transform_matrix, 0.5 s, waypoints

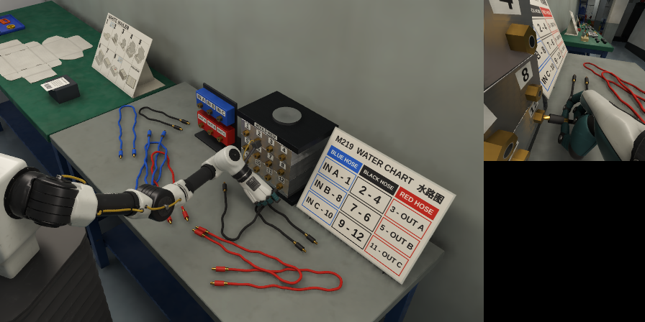R 579 -555 883, 41 -29 -86, -59 -81 0, 0, tips 15 37 105, 21 56 108, 7 45 62, -10 43 56, -22 42 51. Base. Camera -549 -859 2010, 72 27 -64, 35 -94 1
matrix: 0.699 -0.585 0.411 0.579 -0.505 -0.811 -0.295 -0.555 0.506 -0.002 -0.863 0.883; gripper: 0.000; thumb: 0.015 0.037 0.105; index: 0.021 0.056 0.108; middle: 0.007 0.045 0.062; ring: -0.010 0.043 0.056; little: -0.022 0.042 0.051
base: 0.000 0.000 0.000

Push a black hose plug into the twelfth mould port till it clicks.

matrix: 0.699 -0.583 0.414 0.584 -0.503 -0.813 -0.294 -0.550 0.508 -0.002 -0.862 0.899; thumb: 0.020 0.054 0.095; index: 0.022 0.038 0.096
